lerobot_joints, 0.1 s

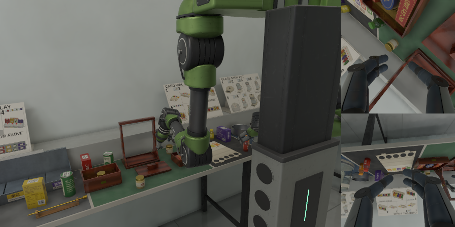R joints -44 -43 135 -57 -92 -35, 328 -201 166, 70 4 -71, -6 100 0, 20, tips 0 -19 146, 12 18 147, -12 18 147. L joints -8 1 105 -18 -88 -47, 587 151 132, 64 -30 -70, -26 78 -57, 43, tips 0 31 145, 12 -29 146, -12 -30 146. Torso joints 705. Base. Camera -577 626 664, 88 -39 -27, -42 -91 -4
{"right_j1.pos": -43.6, "right_j2.pos": -42.5, "right_j3.pos": 135.5, "right_j4.pos": -57.2, "right_j5.pos": -91.6, "right_j6.pos": -35.4, "right_grip.pos": 16, "right_thumb_x.pos": 0.0, "right_thumb_y.pos": -19.2, "right_thumb_z.pos": 145.5, "right_index_x.pos": 11.5, "right_index_y.pos": 18.1, "right_index_z.pos": 146.7, "right_middle_x.pos": -11.5, "right_middle_y.pos": 18.1, "right_middle_z.pos": 146.7, "left_j1.pos": -8.4, "left_j2.pos": 1.2, "left_j3.pos": 104.6, "left_j4.pos": -18.2, "left_j5.pos": -88.5, "left_j6.pos": -46.6, "left_grip.pos": 34, "left_thumb_x.pos": 0.0, "left_thumb_y.pos": 30.5, "left_thumb_z.pos": 145.4, "left_index_x.pos": 11.5, "left_index_y.pos": -29.4, "left_index_z.pos": 146.5, "left_middle_x.pos": -11.5, "left_middle_y.pos": -29.6, "left_middle_z.pos": 146.5, "t1.pos": 704.6, "forward.pos": 0.0, "left.pos": 0.0, "turn_left.pos": 0.0}

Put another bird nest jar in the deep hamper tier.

{"right_j1.pos": -43.5, "right_j2.pos": -42.5, "right_j3.pos": 135.5, "right_j4.pos": -57.2, "right_j5.pos": -91.5, "right_j6.pos": -35.5, "right_grip.pos": 16, "right_thumb_x.pos": 0.0, "right_thumb_y.pos": -19.3, "right_thumb_z.pos": 145.0, "right_index_x.pos": 11.5, "right_index_y.pos": 18.0, "right_index_z.pos": 146.8, "right_middle_x.pos": -11.5, "right_middle_y.pos": 18.9, "right_middle_z.pos": 146.7, "left_j1.pos": -14.1, "left_j2.pos": 8.0, "left_j3.pos": 95.8, "left_j4.pos": -26.2, "left_j5.pos": -84.3, "left_j6.pos": -60.7, "left_grip.pos": 34, "left_thumb_x.pos": 0.0, "left_thumb_y.pos": 30.6, "left_thumb_z.pos": 145.4, "left_index_x.pos": 11.5, "left_index_y.pos": -29.2, "left_index_z.pos": 146.4, "left_middle_x.pos": -11.5, "left_middle_y.pos": -29.0, "left_middle_z.pos": 146.4, "t1.pos": 704.6, "forward.pos": 0.0, "left.pos": 0.1, "turn_left.pos": 0.0}
